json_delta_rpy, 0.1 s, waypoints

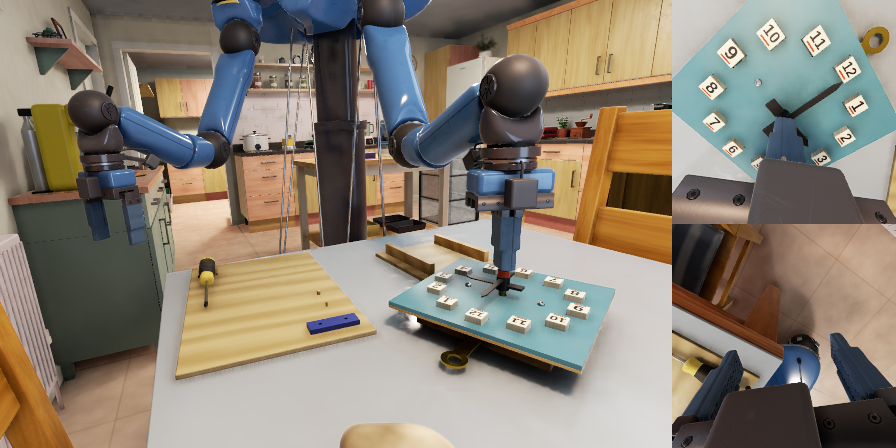R 588 -150 104, 0 0 -100, 0 -100 0, 94. L 490 514 93, 2 1 -100, 39 -92 -1, 0. Base. Camera 1006 506 267, -88 -42 -24, -42 91 -5

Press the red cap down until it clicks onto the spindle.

{"right": {"position": {"x": 1.3, "y": 1.9, "z": -0.8}, "rotation": {"roll": 0.0, "pitch": -0.3, "yaw": 0.0}}, "left": {"position": {"x": 0.0, "y": 0.0, "z": -16.0}, "rotation": {"roll": -0.2, "pitch": 0.1, "yaw": -0.3}}}
